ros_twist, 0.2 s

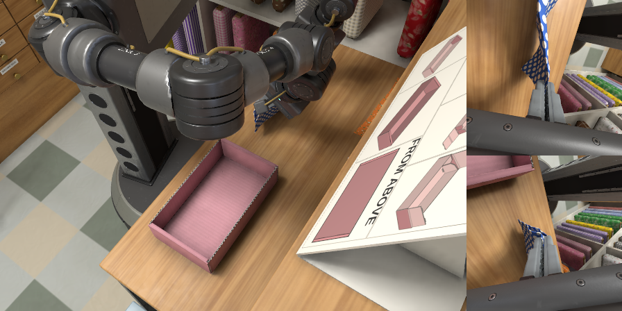R 402 -99 125, -56 20 -80, -78 18 59, 3. L 442 77 125, -36 7 -93, -91 20 37, 3. Base. Camera 647 -710 887, -27 49 -83, 92 38 -8

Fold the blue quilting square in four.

right_twist: {linear: {x: -0.012, y: -0.015, z: -0.026}, angular: {x: -0.22, y: -0.30, z: 0.14}}
right_gripper: {position: 0.001}
left_twist: {linear: {x: -0.014, y: 0.013, z: -0.029}, angular: {x: 0.02, y: -0.10, z: 0.01}}
left_gripper: {position: 0.001}
cmd_vel: {linear: {x: 0.000, y: 0.000}, angular: {z: 0.00}}
